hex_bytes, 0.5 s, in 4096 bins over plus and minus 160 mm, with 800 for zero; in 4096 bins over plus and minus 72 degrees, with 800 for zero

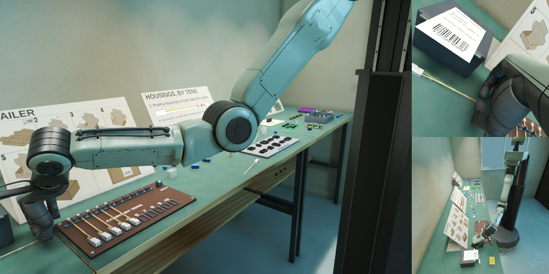R -377 372 524, -1 100 1, -72 -1 70, 0, tips 22 43 129, 24 69 131, 8 52 89, -13 48 80. Base. Camera 1157, 0 26 96, 100 2 0

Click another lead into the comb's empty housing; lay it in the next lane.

8147F18888017FF816FFF7FF80D8038077F0800800800800800800800800800800
